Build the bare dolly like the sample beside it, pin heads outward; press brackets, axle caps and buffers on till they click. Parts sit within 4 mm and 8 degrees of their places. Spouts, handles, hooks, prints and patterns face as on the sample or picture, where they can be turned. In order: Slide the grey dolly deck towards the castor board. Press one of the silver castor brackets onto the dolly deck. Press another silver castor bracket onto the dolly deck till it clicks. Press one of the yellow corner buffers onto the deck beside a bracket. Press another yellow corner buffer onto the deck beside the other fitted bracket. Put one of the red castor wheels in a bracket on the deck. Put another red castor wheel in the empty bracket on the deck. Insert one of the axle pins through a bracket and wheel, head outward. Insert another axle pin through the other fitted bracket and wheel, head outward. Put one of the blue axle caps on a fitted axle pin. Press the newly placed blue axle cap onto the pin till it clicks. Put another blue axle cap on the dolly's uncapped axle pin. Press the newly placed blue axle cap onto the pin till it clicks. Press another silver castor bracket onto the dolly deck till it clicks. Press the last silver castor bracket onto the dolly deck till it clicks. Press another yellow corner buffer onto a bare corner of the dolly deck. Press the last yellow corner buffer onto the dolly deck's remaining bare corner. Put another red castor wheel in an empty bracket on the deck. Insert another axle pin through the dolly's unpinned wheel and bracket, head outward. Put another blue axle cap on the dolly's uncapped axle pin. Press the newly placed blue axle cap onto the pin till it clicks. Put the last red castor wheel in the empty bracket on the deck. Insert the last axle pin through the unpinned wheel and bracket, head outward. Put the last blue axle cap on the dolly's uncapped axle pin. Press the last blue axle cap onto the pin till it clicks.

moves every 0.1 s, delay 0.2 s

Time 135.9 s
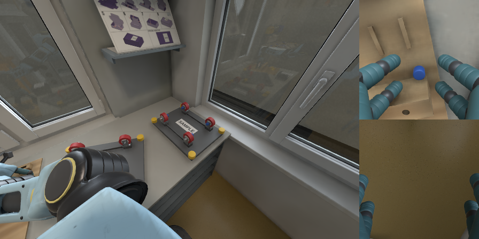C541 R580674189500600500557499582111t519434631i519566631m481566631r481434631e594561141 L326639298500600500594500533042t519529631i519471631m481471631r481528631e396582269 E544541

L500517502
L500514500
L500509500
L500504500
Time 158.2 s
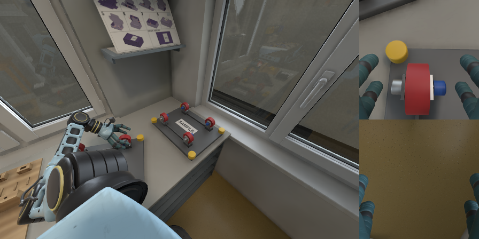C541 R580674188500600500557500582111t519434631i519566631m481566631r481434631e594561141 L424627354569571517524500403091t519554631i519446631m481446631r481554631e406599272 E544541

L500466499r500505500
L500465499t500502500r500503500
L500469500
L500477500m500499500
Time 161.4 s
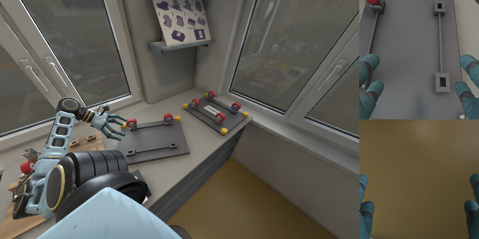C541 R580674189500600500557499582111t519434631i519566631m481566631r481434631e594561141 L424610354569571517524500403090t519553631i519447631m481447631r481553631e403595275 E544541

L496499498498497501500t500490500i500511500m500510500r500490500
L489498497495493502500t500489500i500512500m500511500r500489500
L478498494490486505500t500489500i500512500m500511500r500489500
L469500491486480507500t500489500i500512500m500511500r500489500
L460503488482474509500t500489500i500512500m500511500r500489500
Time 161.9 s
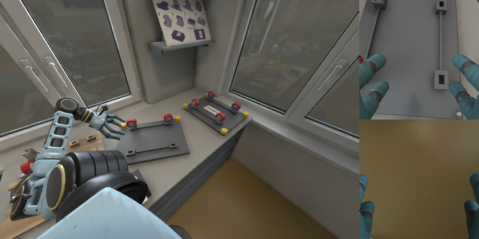C541 R580674188500600500557500582111t519434631i519566631m481566631r481434631e594561141 L421610354567573518529497404072t519544631i519456631m481455631r481545631e403595274 E544541

L455507487481470510500t500489500i500512500m500511500r500489500
L452510487481467510500t500488500i500512500m500512500r500488500
L451513487483466510500t500492500i500510500m500512500r500488500
L451515486485465510500t500494500i500505500m500506500r500494500
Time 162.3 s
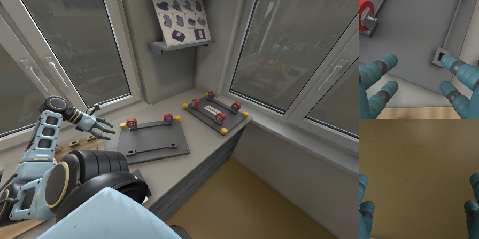C541 R580674189500600500557499582111t519434631i519566631m481566631r481434631e594561141 L407611350552583520559482421045t519531632i519469631m481467631r481533631e400591271 E544541

L452516486486464510500t500496500i500504500m500506500r500494500
L452518487488463510500t500494498i500507498m500507498r500493498
L452520487490463510500t500498499i500501499m500502499r500498499e501501490
L451521487492462510500i500500501r500499500e505507493
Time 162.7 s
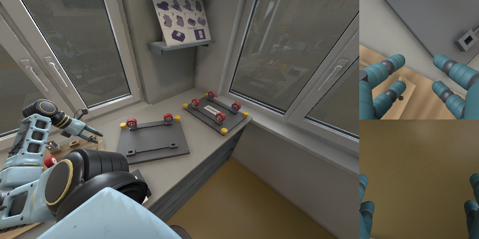C541 R580674189500600500557499582111t519434631i519566631m481566631r481434631e594561141 L387618345531593522590479462027t519522631i519478631m481478631r481522631e398588265 E544541

L451523486493462510500t500502501i500498501e506509493
L452525487495461510500
L452528487497462511500e508513496
L455529488499464510500e511517499
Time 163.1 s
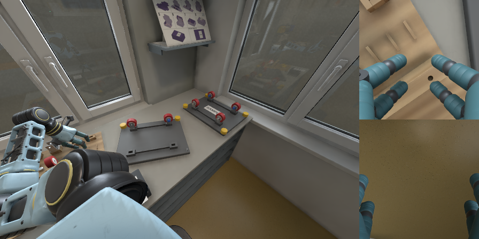C541 R580674189500600500557499582111t519434631i519566631m481566631r481434631e594561141 L371625341512597523599487503028t519522631i519478631m481478631r481522631e400589263 E544541

L460528489501468509500e511517501
L471523492501476507500
L481517494501484505500
L491510497501491503500
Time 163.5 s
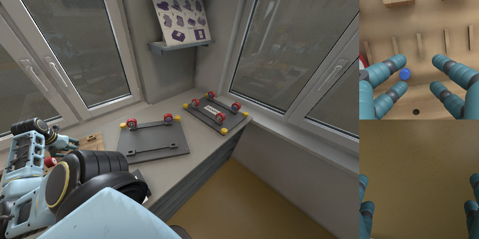C541 R580674189500600500557499582111t519434631i519566631m481566631r481434631e594561141 L354635336491597522588498547028t519522631i519478631m481478631r481521631e403595263 E544541

L496505499
L499501500500499501500
hold
hold
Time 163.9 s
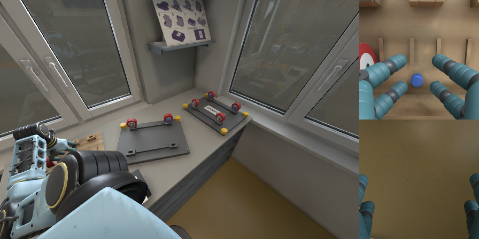C541 R580674189500600500557499582111t519434631i519566631m481566631r481434631e594561141 L351638335486597522584500554028t519522631i519478631m481478631r481521631e404596263 E544541

L501500501
L501501500
L501504499
L500508498
L500514498
L500517498
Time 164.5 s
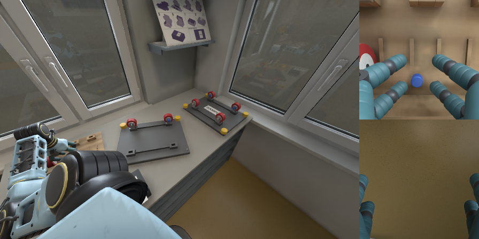C541 R580674189500600500557499582111t519434631i519566631m481566631r481434631e594561141 L352638335486597522585500553028t519522631i519478631m481478631r481521631e404596263 E544541

L500514499
L500509499
L500504500
hold
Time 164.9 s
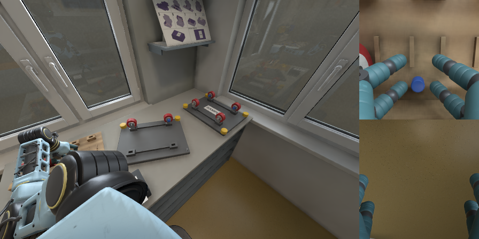C541 R580674189500600500557499582111t519434631i519566631m481566631r481434631e594561141 L351643335486597522585500553028t519522631i519478631m481478631r481521631e405598263 E544541

hold
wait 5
Lm500505501r500494500
Lm500511497r500489497
Lm500511497r500489497
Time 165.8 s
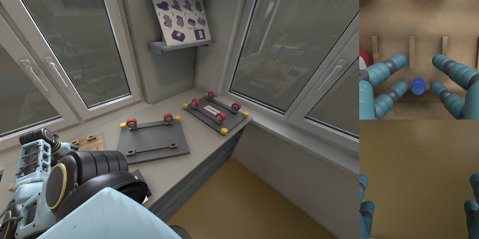C541 R580674189500600500557499582111t519434631i519566631m481566631r481434631e594561141 L351645335486597522585500553028t519522631i519478631m481478631r481521631e405598263 E544541

Lm500511496r500489496
Lm500510496r500490496
Lm500510496r500490496
hold
hold
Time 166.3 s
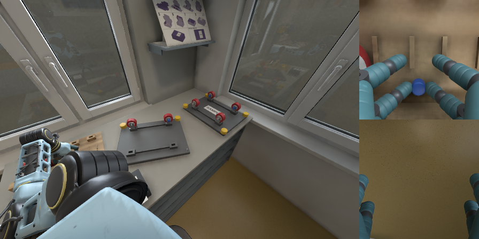C541 R580674189500600500557499582111t519434631i519566631m481566631r481434631e594561141 L351645335486597522585500553028t519522631i519478631m481485629r481514630e405598263 E544541

hold
L501495500
L501489500
L501475499500501500500
L502462498500502500500
L505448494500505500500
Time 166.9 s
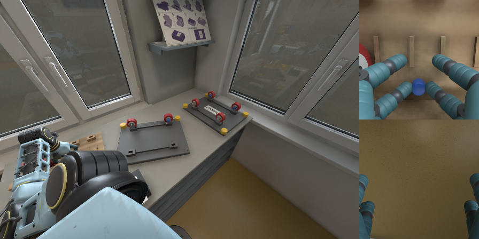C541 R580674189500600500557499582111t519434631i519566631m481566631r481434631e594561141 L352642335486597522585500553028t519522631i519478631m481485629r481514630e405598263 E544541

L510442490500509500500
L517444484499516500500
L524453477498523499500
L530471471498529499500e503493471
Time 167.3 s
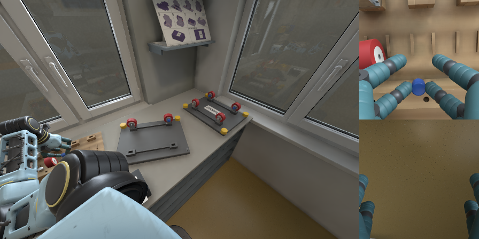C541 R580674189500600500557499582111t519434631i519566631m481566631r481434631e594561141 L354624332488596523588500547028t519522631i519478631m481485629r481514630e403594260 E544541

L534490467499533499500e510499465
L535511467500534499500
L534529468500532499500
L528545474501527499500
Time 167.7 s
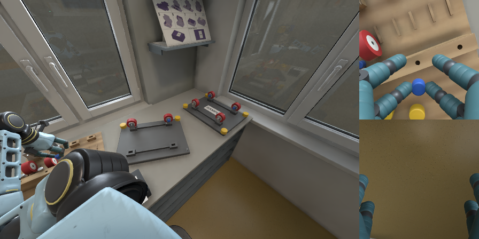C541 R580674189500600500557499582111t519434631i519566631m481566631r481434631e594561141 L364615322496597525599501514028t519522631i519478631m481485629r481514630e403591251 E544541

L521555480501521499500
L514556488500513498500
L509550493500507499500
L504537497
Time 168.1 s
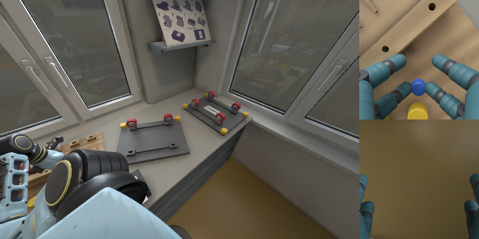C541 R580674189500600500557499582111t519434631i519566631m481566631r481434631e594561141 L374631314504597526598501482028t519522631i519478631m481485629r481514630e413597240 E544541

L502524499500502500500
L500513500500501500500
L500507500
hold
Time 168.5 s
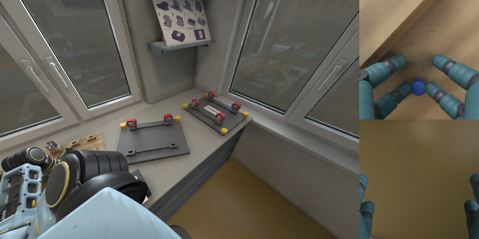C541 R580674189500600500557499582111t519434631i519566631m481566631r481434631e594561141 L375643312506597525598500478028t519522631i519478631m481485629r481514630e418600238 E544541

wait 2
Lm500507497r500493497
L500501500m500502499r500498499
L500500500t500501500i500499500m500499500r500501500
L500499500t500504500i500496500m500497500r500503500
L500496500t500502500i500498500
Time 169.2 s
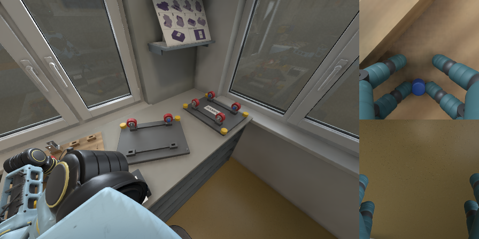C541 R580674189500600500557499582111t519434631i519566631m481566631r481434631e594561141 L375645312506597525598500478028t519522631i519478631m481484629r481515630e418601238 E544541

L500493500501500500500t500501500
L500488500505501498500m500496501r500505501
L500485499509503496500m500496501r500506501
L499485497516505493500m500496501
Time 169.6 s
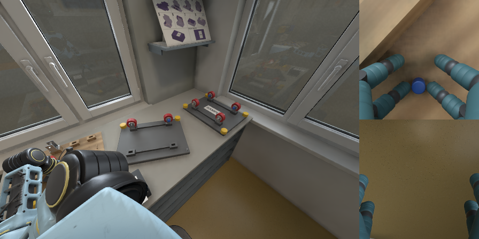C541 R580674189500600500557499582111t519434631i519566631m481566631r481434631e594561141 L375643312506596526598500478033t519525631i519476631m481481629r481518630e418600238 E544541

L498488495522506491500m500497501
L498492494527507489500
L498494493530508489500
L498497494532508489500m500499500r500501500
